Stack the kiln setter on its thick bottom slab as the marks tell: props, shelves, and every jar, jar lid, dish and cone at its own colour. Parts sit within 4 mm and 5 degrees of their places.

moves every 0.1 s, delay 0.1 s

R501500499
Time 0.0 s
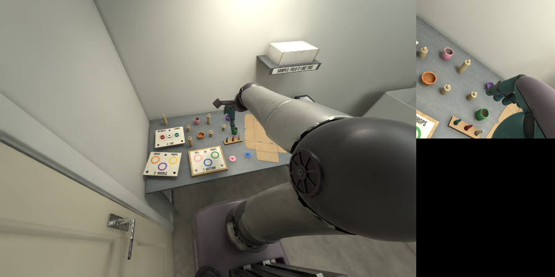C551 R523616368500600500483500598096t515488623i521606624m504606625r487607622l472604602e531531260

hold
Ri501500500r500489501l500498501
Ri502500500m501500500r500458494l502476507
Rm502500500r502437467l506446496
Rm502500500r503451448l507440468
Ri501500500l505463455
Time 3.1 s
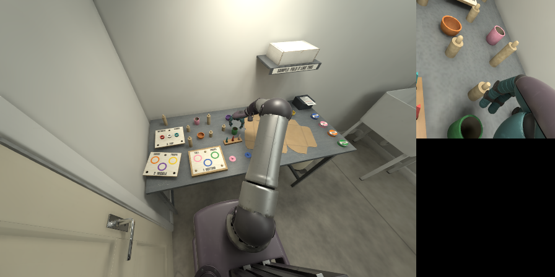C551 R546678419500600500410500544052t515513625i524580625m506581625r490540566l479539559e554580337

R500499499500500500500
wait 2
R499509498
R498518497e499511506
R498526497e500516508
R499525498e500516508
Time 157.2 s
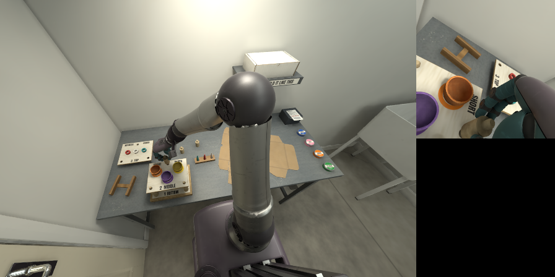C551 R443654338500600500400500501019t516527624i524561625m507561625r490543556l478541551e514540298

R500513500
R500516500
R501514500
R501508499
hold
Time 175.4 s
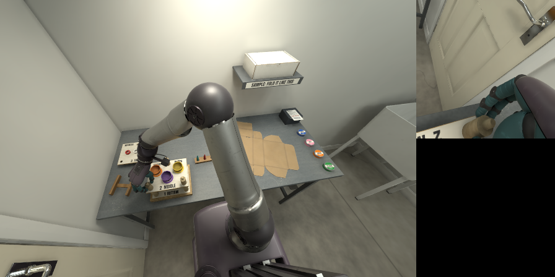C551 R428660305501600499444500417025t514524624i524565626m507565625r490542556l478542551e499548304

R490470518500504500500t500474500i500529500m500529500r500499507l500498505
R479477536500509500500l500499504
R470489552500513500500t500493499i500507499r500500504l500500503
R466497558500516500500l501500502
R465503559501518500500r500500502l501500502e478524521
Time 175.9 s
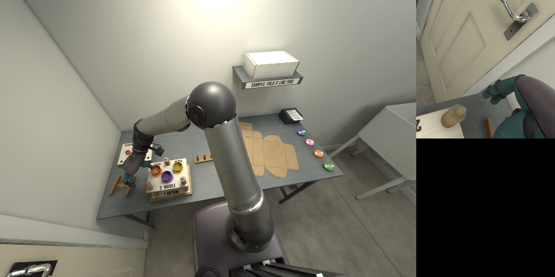C551 R422650315501600499437500422089t515495625i524599626m507598625r490541564l478539557e499548305

R465506559501520501500e476526519
R465509558501521501500
R466512558501521501500
R466515557501521501500
R466518557501521501500
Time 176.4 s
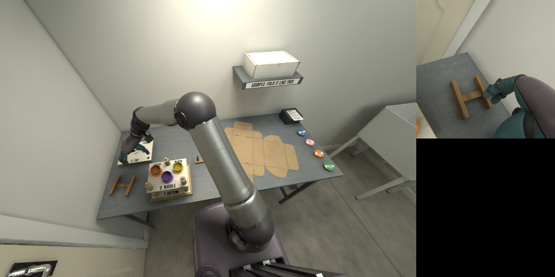C551 R407653340501600498418500442089t515495624i524599625m507599625r491541566l479539559e490560313

R467522556501521501500
R468527554501520501500
R470534550502519501500
R473540544501517500500
R480543532501514500500
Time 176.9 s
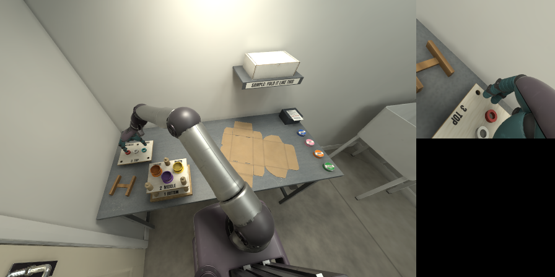C551 R392665366500600499404500471089t515495624i524599625m507599625r491541566l479539559e477583323

R488541520501511501500
R495528509
R499514503501503501500
hold
hold
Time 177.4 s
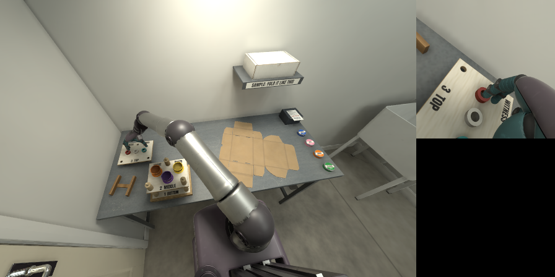C551 R388678373500600500401500483089t515495624i524599625m507599625r491541566l479539559e475593325

hold
hold
R501505498
R501511498
R501517498
R501518499
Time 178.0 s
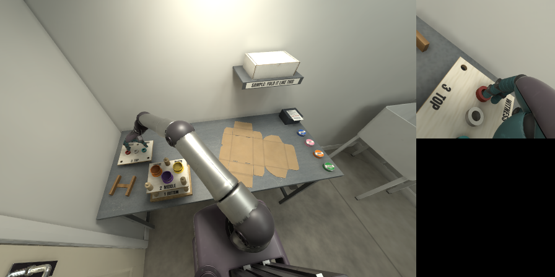C551 R388680373500600500401500483089t515495624i524599625m507599625r491541566l479539559e474594325

R501516499
R501514499
R501508499
hold
hold
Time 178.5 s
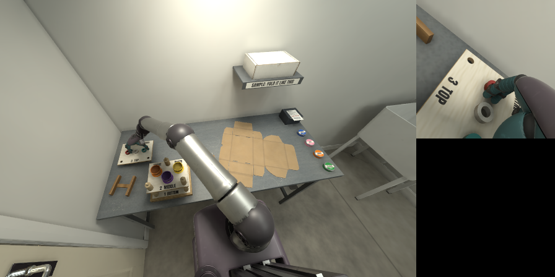C551 R388687373500600500401500483089t515495624i524599625m507599625r491541566l479539559e474599326

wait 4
R501498499
hold
hold
Rt500506500i500495500m500495500
hold
Rt500506500i500495500m500495500
Rt500501500i500495500m500495500
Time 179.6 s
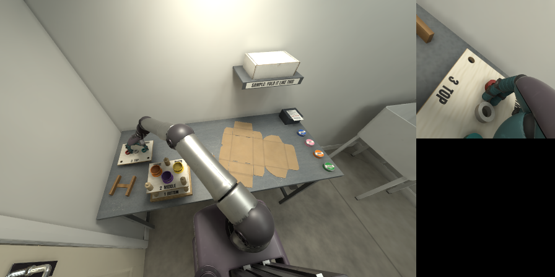C551 R387687373500600500401500483079t515499624i524594625m507594625r491541566l479539559e474599326

Ri500495500m500495500
Ri500495500m500495500
Ri500495500m500495500
Rt500502500i500499500m499500500
Rt500519501i499493500m500493499r500500499l500500499
Rt502537497i499485499m500485497r500500497l500500497
Rt503549492i498477498m500478495
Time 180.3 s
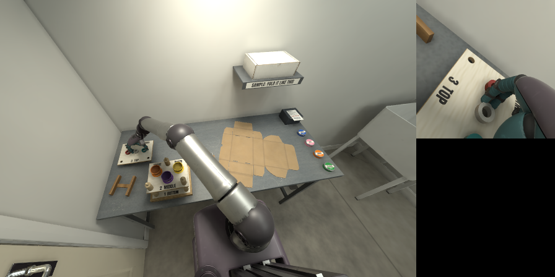C551 R387687373500600500401500483073t515500624i524588625m506589625r491541566l479539559e474599326

Rt503547492r499500497l501500497
R501494499t503547491i498475497m500476495r499500497
R502485499r500500497l501501498
R503472498r500500497l500500498
R504458497e503473492
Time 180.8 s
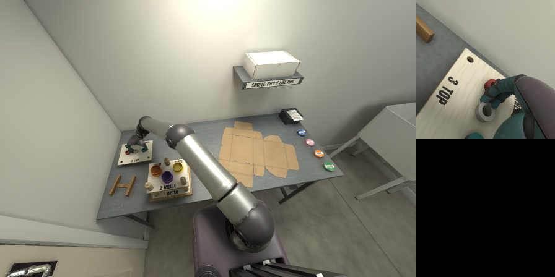C551 R388686372500600500401500483069t515503625i525587625m506588625r490540561l479540555e474598326

R508447494r500501497l500500498
R514442489
R521441484
R527444480r500501499l500501499
R532449476
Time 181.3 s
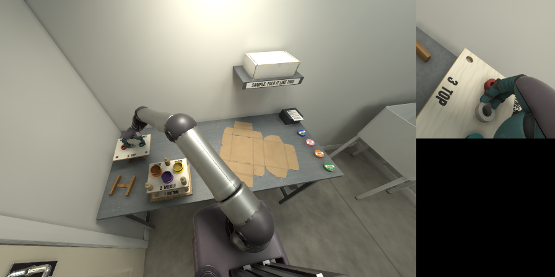C551 R393664369500600500401500483069t515504625i525587625m506588625r490541557l479540552e480576320

R536454473
R540459470r499501499l500501499
R542463468
R545468466e533456471
R547472465
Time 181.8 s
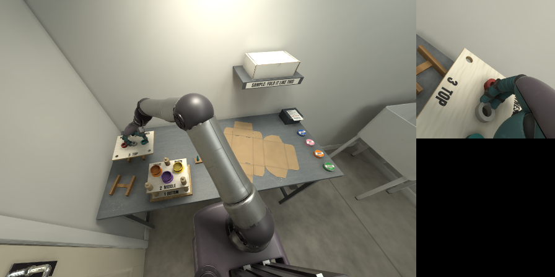C551 R406648359500600500401500483069t515504625i525587625m506588625r490543556l478542551e491558312

R548476464
R549479463
R549483463
R550487463
R550491462
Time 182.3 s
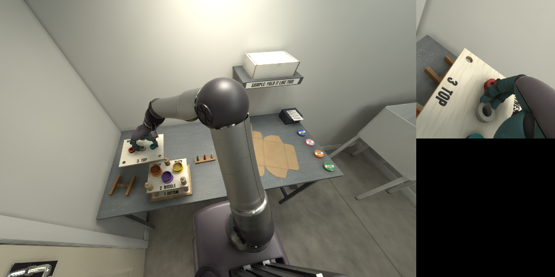C551 R425639344500600501401500483069t515504625i525587625m506588625r490543556l478542551e506542299

R551495462
R549502463
R545509466
R535515473
R524519482
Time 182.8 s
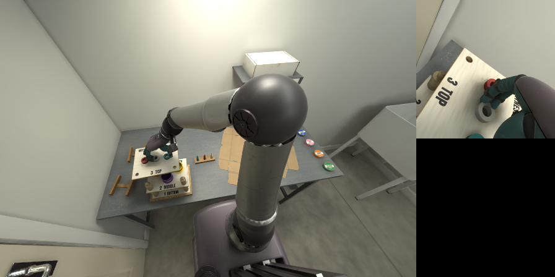C551 R446639329500600501401500483069t515504625i525587625m506588625r490543556l478542551e519534284

R513517491
R506510496
hold
hold
hold
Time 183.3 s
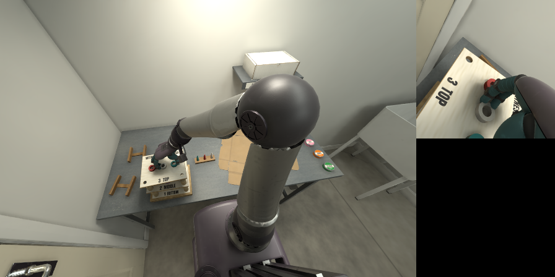C551 R452645324500600500401500483069t515504625i525587625m506588625r490543556l478542551e521534283

R502503499500502501500
R502507499500505501500
R502510498
R502509498500503501500
R501509499i496476497
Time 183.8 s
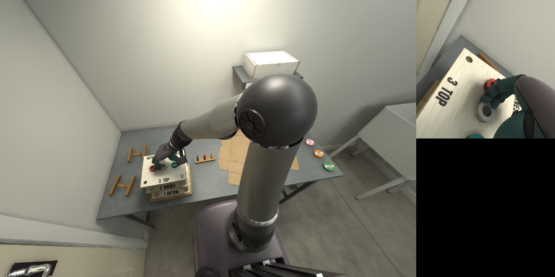C551 R452648324500600500401500487068t515504625i525587625m506588625r490543556l478542551e520534285

R501508500
R501508499
R501507499
hold
R501501499
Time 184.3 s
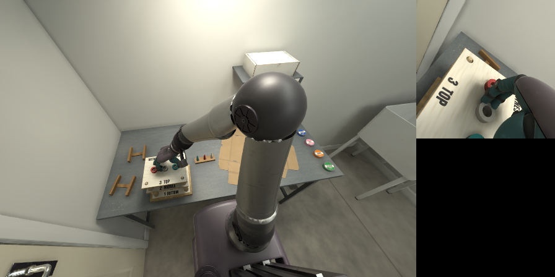C551 R452652324500600500401500487069t515504625i524587625m506588625r490543556l478542551e519535288

hold
hold
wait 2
R502500499t501524499i498488500m501488499
Rt500499500i500500501m500499500
Rt500498500i500502500m500502500
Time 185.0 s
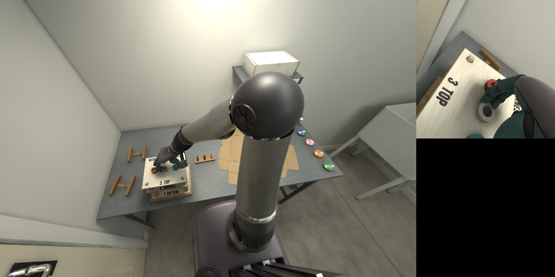C551 R452653324500600500401500488071t515502625i524588626m506589625r490543556l478542551e519535288

R501499499t500497500i500504500m500504500
Rt500493500i500510500m500509500r500499502l500499501
Rt500493500i500509500m500508500r501497503l501498505
Rt500497500r500498506l500499504
Rt500501500i500500499m500501500r500499504l501498504
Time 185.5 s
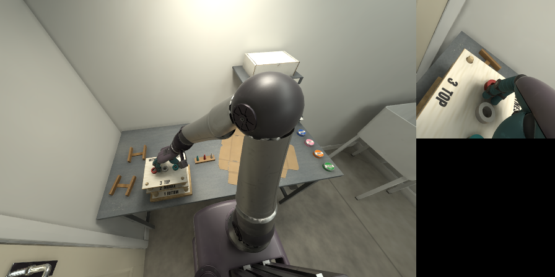C551 R452653324499600500401499487089t515494625i524598626m506598625r490540560l478540554e519536288

R502495500l501499504
R502487500r500500502l501499504
R502479500r500500502
R501474499r500500502
R501478499r500500502
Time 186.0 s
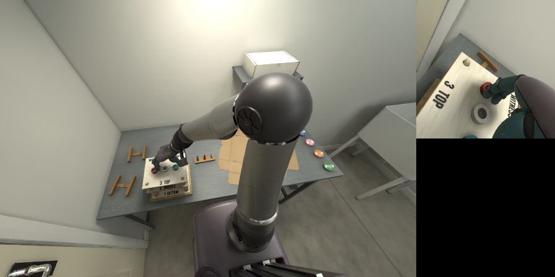C551 R452648324499600500401499488087t515495625i524598625m506598625r490540564l479539559e520535286

R501486499r500500502
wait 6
R501500499
hold
hold
R511495507500502500500t500511500i500486501m500489500
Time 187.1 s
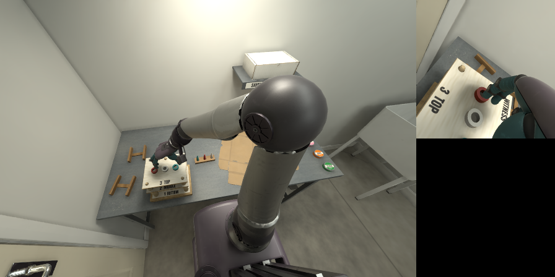C551 R452644324499600500401499488087t515495625i524598625m506598625r490540566l479539559e522534282

R522492515499503500500m500488500
R537493527498506500500t500510500i500488500m500488500
R546498534497508500500t500510500i500489500m500488500
R551504538497510499500t500510500i500489500m500488500
R553508539496511499500t500509500i500488500m500488500e501504515
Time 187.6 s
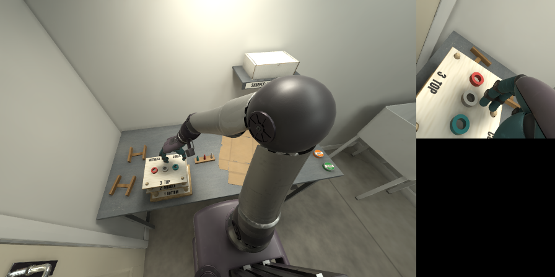C551 R461642332499600498400499493058t515509625i524581626m506583626r490540566l479539559e524533282

R553513539496512499500t500509500i500488500m500487500
R553516539496512500500t500510500i500494500m500494500
R551521538496512500500t500511500i500495500m500494500
R550525537496513500500t500504499i499495499m500496499
R548530534496512500500t501516495i498490497m500489496r500501498l500501498
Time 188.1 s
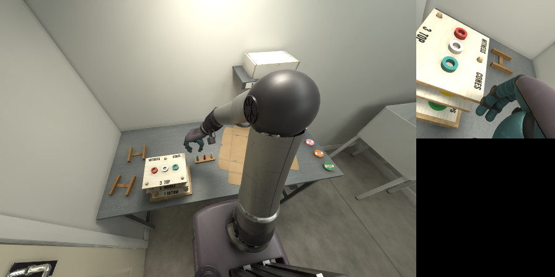C551 R483648348499600493401500510027t515524625i524566626m506567626r490540566l479539559e525536291

R545536532496512501500t500507498i499497499m500497499r500501500l500501500
R539543528496511501500t501515496i499495498m500495498r500500498l500501499
R533548523497510501500t499494502i501506501m500505502r500500501l500500501
R523548516498508500500
R514542509499506500500t499491503i501505502r500500502e506523533
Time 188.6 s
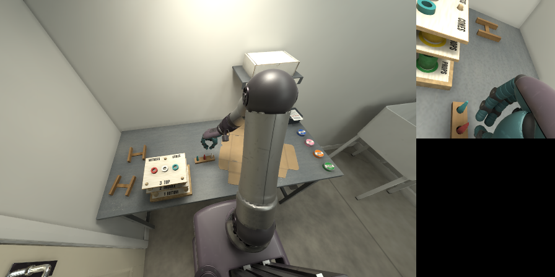C551 R500664361496599486404500527006t516538622i523559624m506560623r490540564l478540558e529544309

R506527503
R503513500500502500500
hold
hold
hold
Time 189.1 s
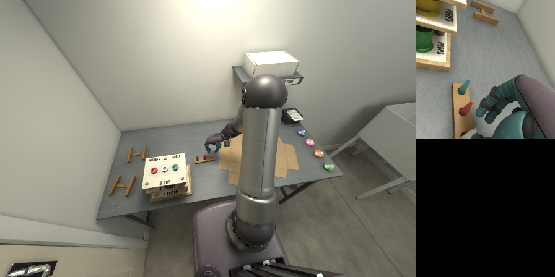C551 R504675363495599485405500532020t515529625i524564626m506564625r490540566l478539559e531551318

hold
hold
hold
R499499499
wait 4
R501508500
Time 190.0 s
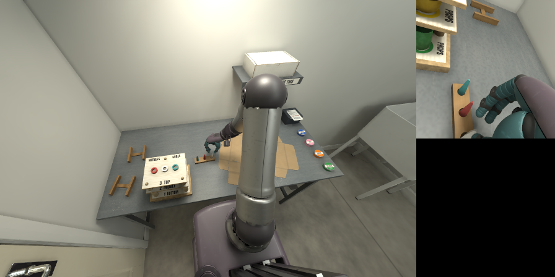C551 R503675363495599485405500532020t515529625i524564626m506564625r490540566l478539559e530551318

R501518500
R501528500
R501533500
R501531499
R501527499
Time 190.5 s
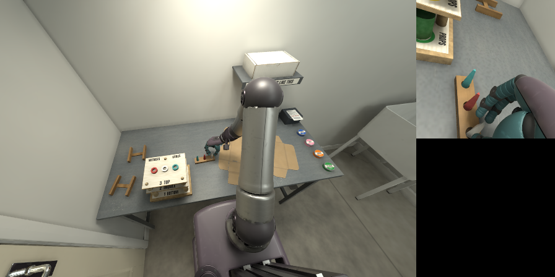C551 R503686364495599485405500532020t515529625i524564626m506564625r490540566l478539559e532557325

R501517499
hold
hold
hold
Rt500506500i500494500m500495500
hold
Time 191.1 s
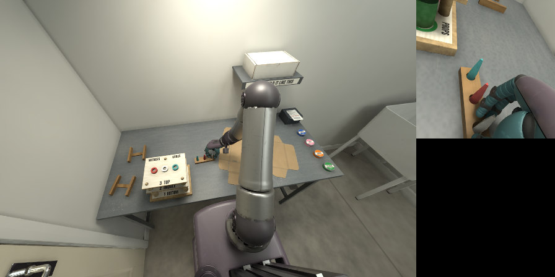C551 R504690364495599485405500532017t515530625i524563626m506563625r490540566l478539559e534560328

Rt500506500i500494500m500495500
Rt500505500i500494500m500495500
Rt500505500i500494500m500495500
Rt500505500i500494500m500495500
R500497500t500506500m500495500
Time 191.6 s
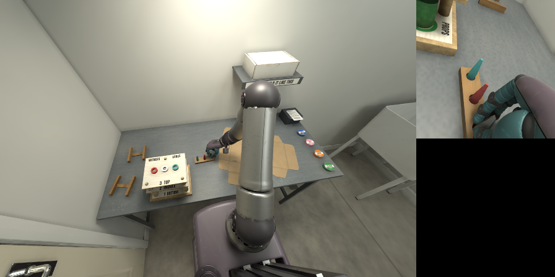C551 R504690364495599485405500532002t515538625i524554626m506556625r490540566l478539559e534560328

R500484499t500503499i499497499m500499500e493490491
R499468498499500500500t501508497i499495498m500498498r500500498l501500499
R495450495t501512495i498494497m500495496r500500497l501500497
R489440491498500500500t501512495r500500497
R480437484497500500500t501512496i498493498m500494498r500500497l501500497
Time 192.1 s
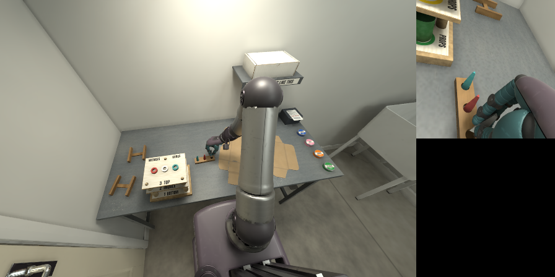C551 R503679363495599485405500532000t515540624i524552626m506554625r490540564l479539557e531555322

R473439479496501500500m499494497r500500497
R466445473496501500500r500500497l500500498
R460451469496501500500r500500497l500500498
R455458465496501500500
R452463464496501500500t502512496r500501497l500501498
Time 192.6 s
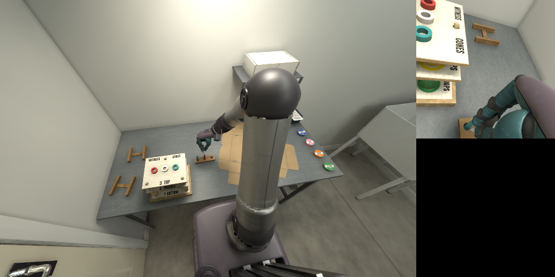C551 R490655353495598480406502533000t514540624i524551626m506554625r490540560l479540554e526540302

R450468462495500500500
R449472460495500500500
R447477459496500500500r499501499l500501499
R446481458496501500500
R445486457
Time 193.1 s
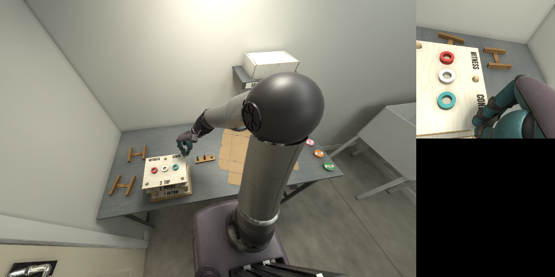C551 R468643337495596474406505534000t515540624i524551626m506554625r490541557l478541552e523534285

R447490458497501500500r500501499
R454499464
R465506472498500501500
R480508483
R492505492
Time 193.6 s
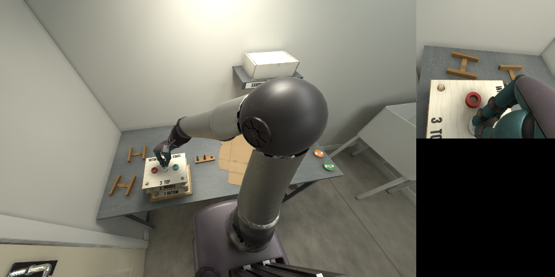C551 R447642322495595470406506534000t515540624i524551626m506554625r490542556l478541551e520533281

hold
hold
hold
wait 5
R502500501500501499500
R501502502500503498500
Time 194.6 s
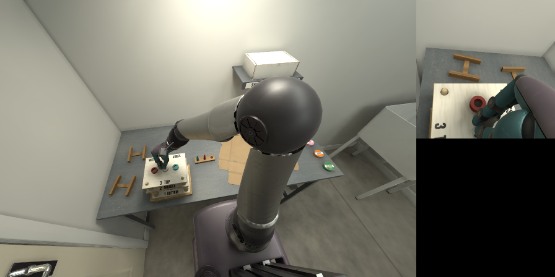C551 R447642321495595470406506534000t515540624i524551626m506554625r490542556l478541551e520534281

R500503504500504497500
R500504505500504496500
R500504506500504496500
R500504505500504497500
R500504505500503497500
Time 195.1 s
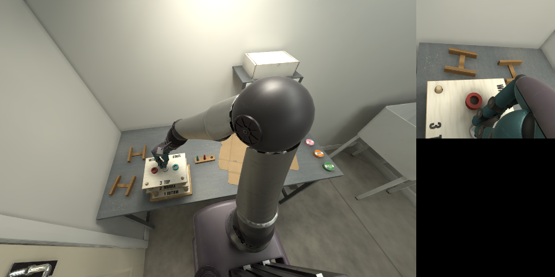C551 R446644323498595470409511539000t515540624i524551626m506554625r490542556l478541551e519534282

R500504504500503498500
R500504505
R501503504
R501502503502500500500
R501502501504500500500
